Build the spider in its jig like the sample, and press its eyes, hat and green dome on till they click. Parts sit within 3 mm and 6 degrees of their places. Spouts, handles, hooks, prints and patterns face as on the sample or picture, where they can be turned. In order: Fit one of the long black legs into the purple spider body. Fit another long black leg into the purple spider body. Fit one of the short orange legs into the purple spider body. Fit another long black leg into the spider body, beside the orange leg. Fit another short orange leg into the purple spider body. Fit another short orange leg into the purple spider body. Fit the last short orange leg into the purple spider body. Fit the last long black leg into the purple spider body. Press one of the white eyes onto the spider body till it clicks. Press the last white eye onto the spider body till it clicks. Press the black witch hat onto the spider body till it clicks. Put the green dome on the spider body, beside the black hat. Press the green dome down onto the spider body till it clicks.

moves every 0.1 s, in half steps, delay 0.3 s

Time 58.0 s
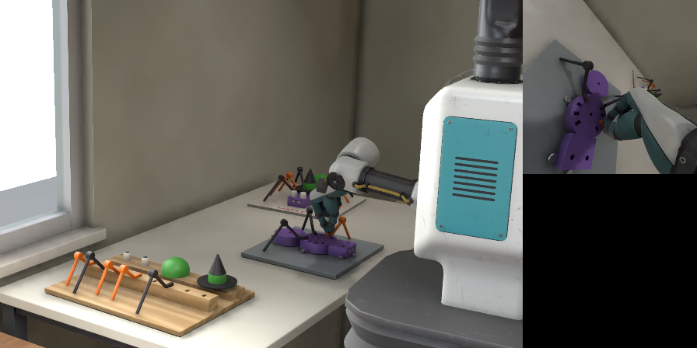C514 R543654730518597518430500572000t512544623i517550625m506543569r490540561l479540556e606613645

Rt508534480i508463476
Rt509535479m500501498r499501498l500501499
R501496496t508531483i507467480m500501500r499501500
R501478496t506513493i503485492m500500504r500500502l500500502
R492454487500494500500t505491500i499508499m500499507r500499507l501498506
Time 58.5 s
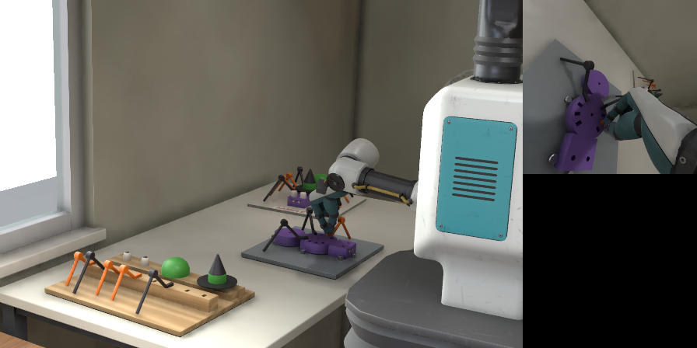C514 R543655730518597518430499572000t511544623i517550625m507543565r490541558l479541552e606613645

R476430469500486502500t504484501i498517500m500499508r500499505l500499504
R454428443496472502500m500500506
R433442420494460503500t501490502m500500502r500500502l500500502
R417464404492450503500m500501501r500500502l501499503
R410482397493446505500r500500502
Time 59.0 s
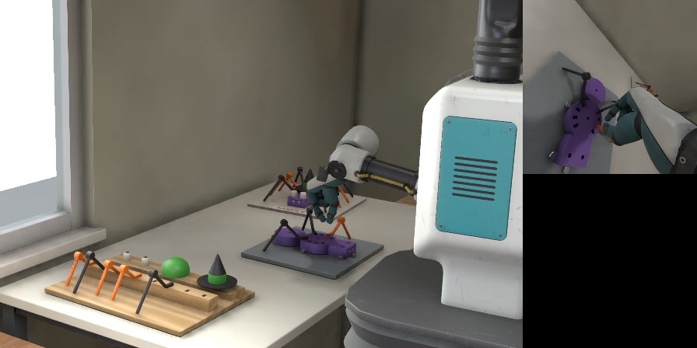C514 R540646726516597519426499567002t515534623i516560624m507543572r490541563l478540557e609610647

R408492399492446503500r500500502
R408496397492446503500
R408496397492446503500
R408496397492446501500
R408496399490446501500
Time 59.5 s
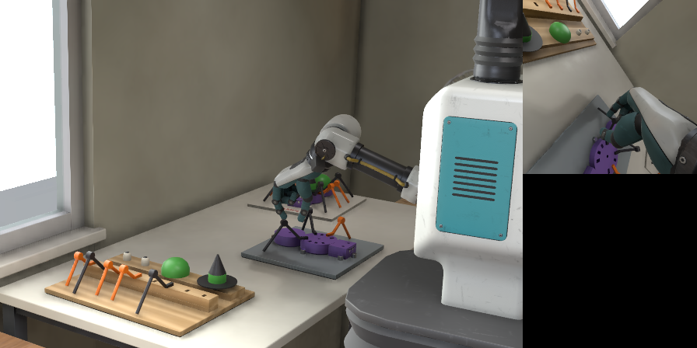C514 R519640702506598518404500529012t515528625i515566625m507544574r490541566l479539560e604613645

R410496399492446499500
R410496399492446499500
R408496399492446499500
R408496399492448497500
R410496397494446497500
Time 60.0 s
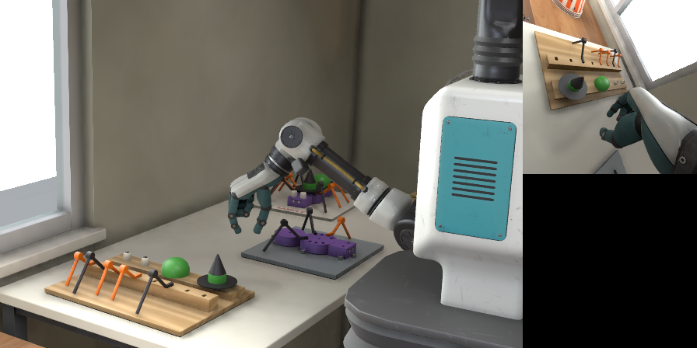C514 R495640676498599512402500482013t515528625i515567625m507544574r490541566l479539560e581622635

R410496397494446497500
R410496397493446495500
R413496402495450495500
R417496408496452497500
R436502428498462496500
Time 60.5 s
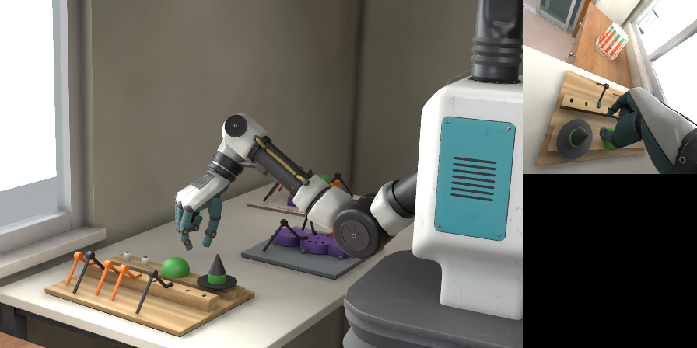C514 R471640651497600504421500439013t515528625i515567625m507544574r490541566l479539560e551618622

R459510451498476498500
R481512474498488500500
R495506491500496500500
hold
hold
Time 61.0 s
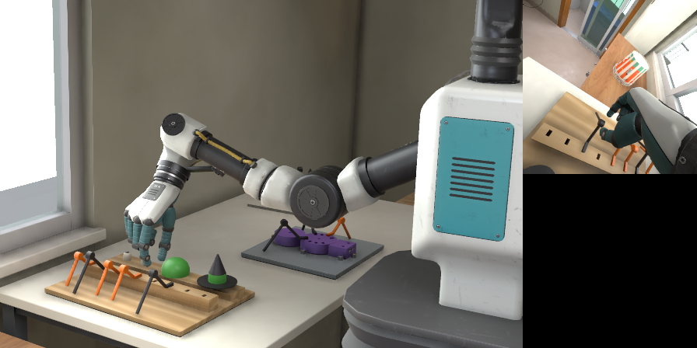C514 R455641632500600500445500416012t515528625i515567625m507544574r490541566l479539560e531602612

hold
R501508496
R502518498
R504522498
R502518498
R502510498
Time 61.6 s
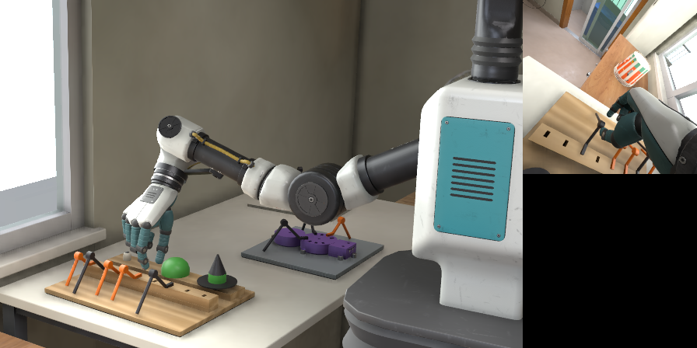C514 R454642632500600500446500416012t515528625i515567625m507544574r490541566l479539560e530601611

hold
hold
R502498498t500506500i500496501
hold
Rt500506500i501495500
Rt500505500i501493500
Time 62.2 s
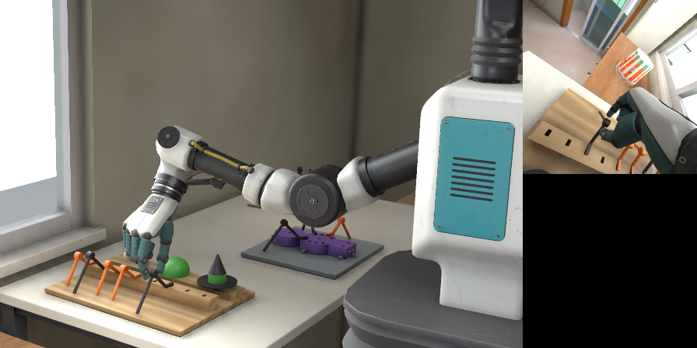C514 R454647632500600500446500416012t515528625i515567625m507544574r490541566l479539560e530602611

Rt500500499i501493500
R501494496t500503499i500497499
R501482496t500508497i501493497m500500499r500500499l500501499
R502466498t501514496i501491496m500500497r500500497l500500497
R502448502500504500500t501514496i501490496l501500497
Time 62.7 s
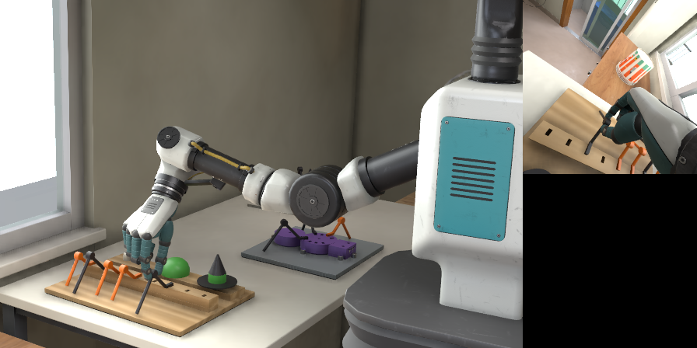C514 R454647632500600500446500416004t515533625i516561627m507544574r490541566l479539560e530602611

R505436509500510500500i502490496m500500497r500500497l501500497
R518426532500528500500i502489496m500500497r500500497l501501497
R532424558500548500500t501511497m500500497
R544438577500566500500m500500497r500500497l500500498
R549460582498572500500m500500497r500501497l500500498
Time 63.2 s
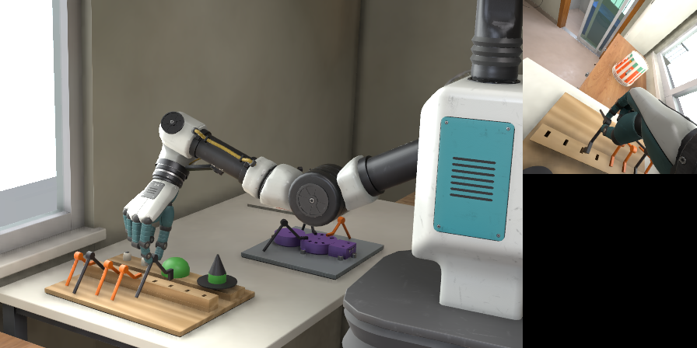C514 R455638633500600500443500418003t515534624i516560625m507544571r490540563l479539557e531602612

R549480584498574500500
R551488584500576500500m500500497r500501497l500501498
R553494580500576500500
R554496576500576500500t502512496m500500497r500501498
R556498575500576500500
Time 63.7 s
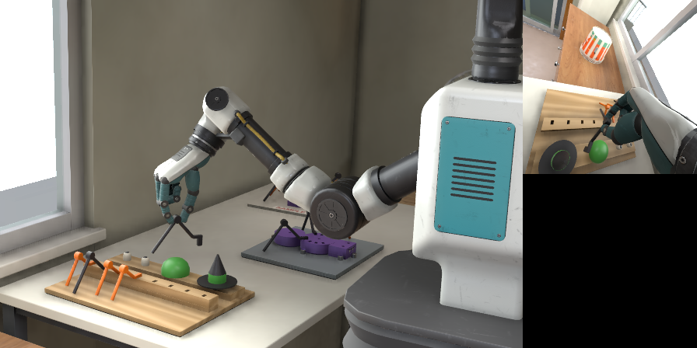C514 R465626652499600499409499458003t515534624i516560625m507544567r490541559l479540553e542610621

R560498575502576500500m500501498r499501499l500501499
R562496573502574500500
R562496571502576500500
R563496566500576500500
R565498564500576500500
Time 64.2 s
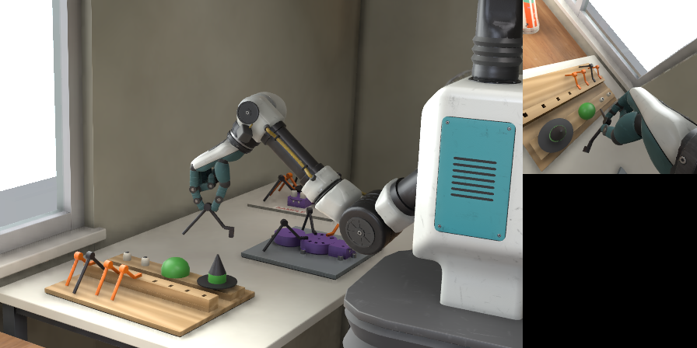C514 R479625673499600500403499524003t515535624i516560625m507545563r490542556l478541552e556618626

R567498562500574500500
R571496563502576500500
R572496559502576498500
R574498557500574498500
R574498555500576498500
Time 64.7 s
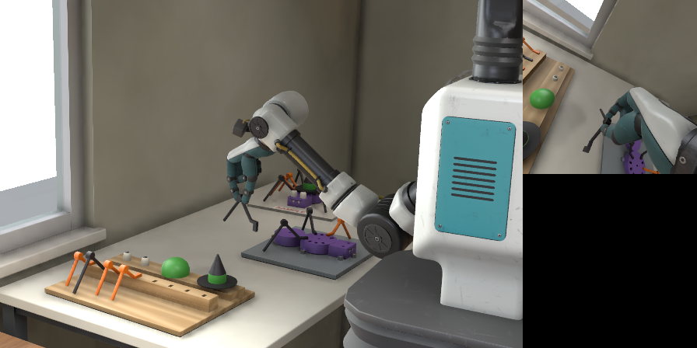C514 R495625691499600500439499579003t516535624i516560625m507545562r490542556l478542551e564620629

R576496555502576500500
R577496550502574500500
R581496550500576498500
R583496546500576498500
R585496545502576498500
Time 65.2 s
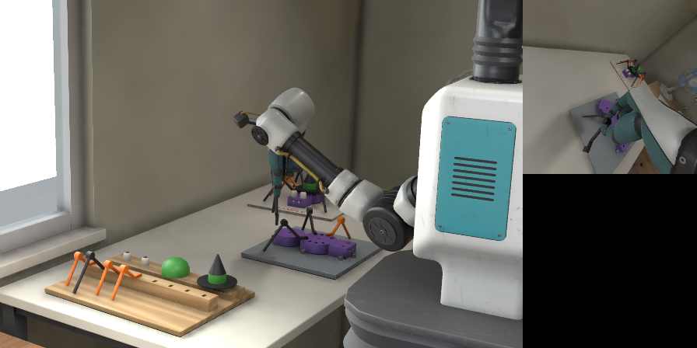C514 R514625706499600501501499600003t516535624i516560625m507545562r490542556l478542551e566617634

R586498541502574500500
R588500541500574500500
R590508539500574498500
R587522535500572498500
R579544530502564498500
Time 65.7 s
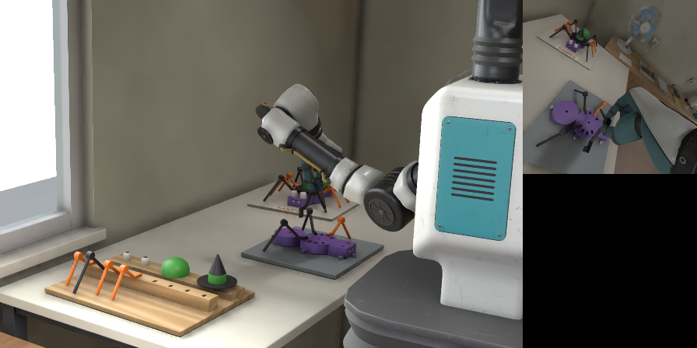C514 R535626719501600502563498578003t516535624i516560625m507545562r490542556l478542551e567610642

R563558522502550500500
R539558509500530500500
R518544502500514500500
R504522498
hold
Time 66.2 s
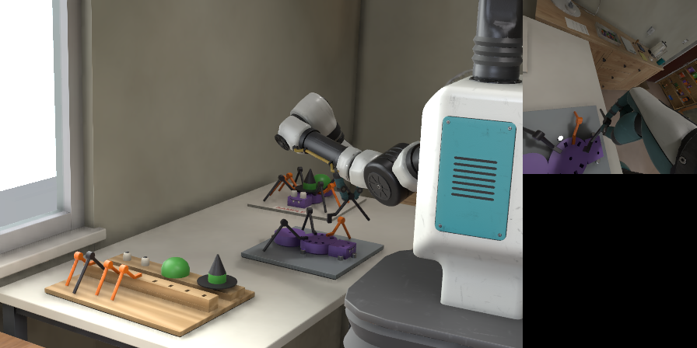C514 R556635728502600500595498530003t516535624i516560625m507545562r490542556l478542551e567600649

hold
R501496496
hold
R501498496498500502500
R503498494497502508500
R503500494497502510500
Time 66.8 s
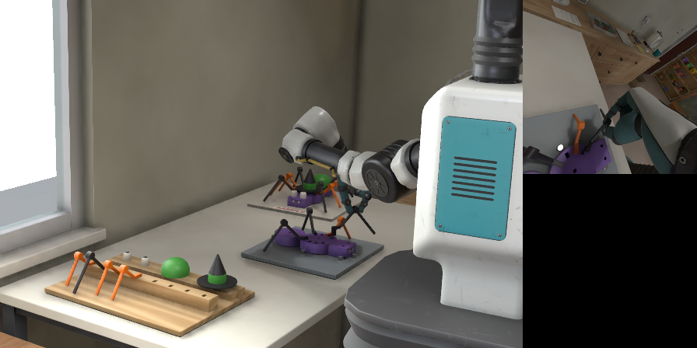C514 R558641729502600500597498524003t516535624i516560625m507545562r490542556l478542551e566599649

R503502496497502506500
R503506496
R501504496500500502500
R501502496
R501500496
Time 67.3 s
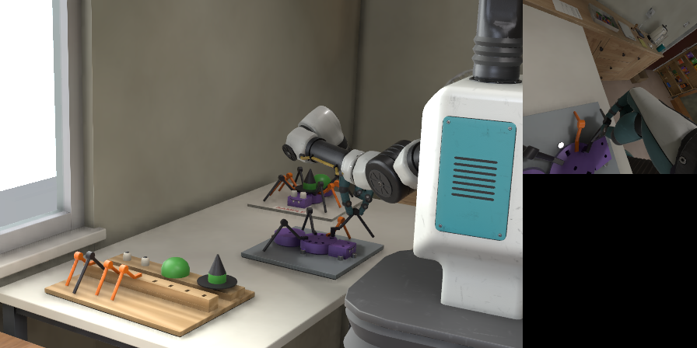C514 R558642729497600498597503523003t516535624i516560625m507545562r490542556l478542551e568599649

R501502496
R501504496
hold
hold
hold
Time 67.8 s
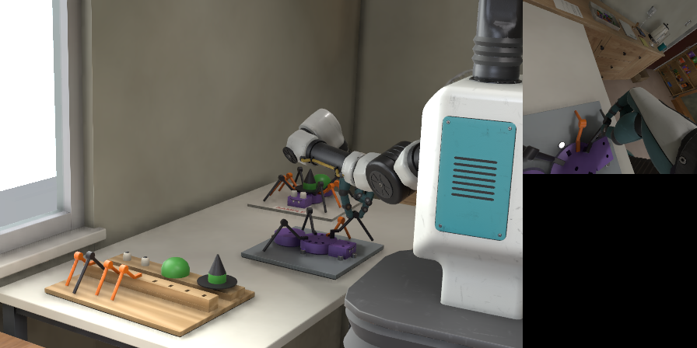C514 R558644729496600498597504523003t516535624i516560625m507545562r490542556l478542551e568600649

R499498496t501505499i501494499
Rt500499500i500499500
Rt500497500i500502500
Rt500495500i500503499
R501498496i500503499
Rt500497500
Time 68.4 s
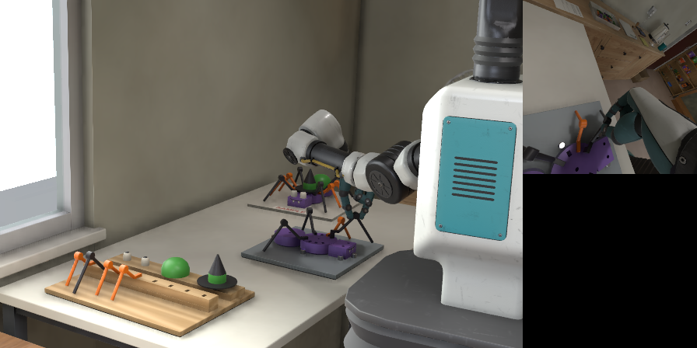C514 R558645729496600498597504523003t516535624i516562626m507545562r490542556l478542551e568600649

hold
hold
Rt500498500m500499505r500498503l500499501
Rm500499506r500498506l501498505
R501486496t500498500m499500506r500498506l500499504
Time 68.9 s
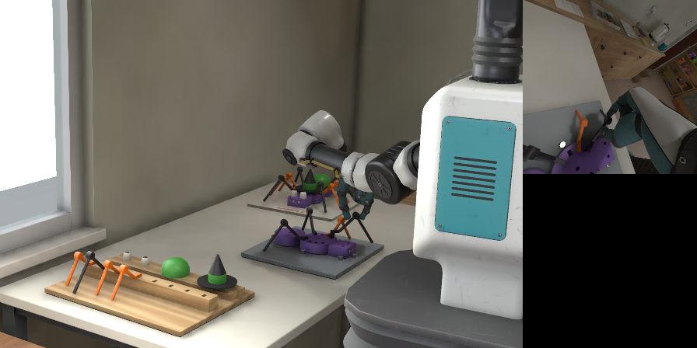C514 R558645729496600498597504523010t515530624i516566625m507545562r490542556l478542551e568600649

R501472496m499500503r500500503l500499503
R497460494498490500500m500500502r500500502l500500502
R493458495496472499500m500500502r500500502
R489468493494456497500m500500502l501500502
R487482494493448495500m500500502r500500502
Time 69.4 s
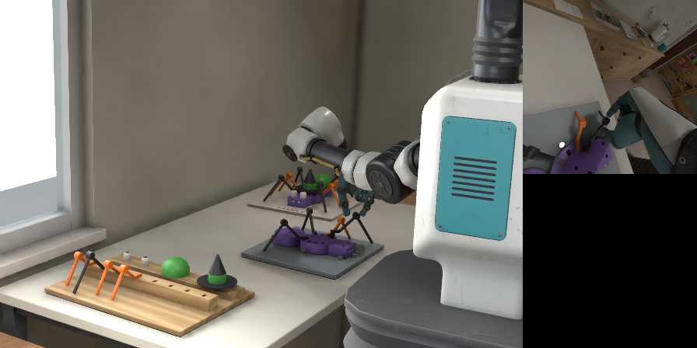C514 R558642729496600498597504523012t515528624i516566625m506544569r490540562l478540555e568600649

R485492494493444495500m500500502r500500502l501500502
R483496494493442493500m500500502r500500502
R483498494495440493500m500500502
R483498494495440493500l500500501
R483496494497440492500m500500502
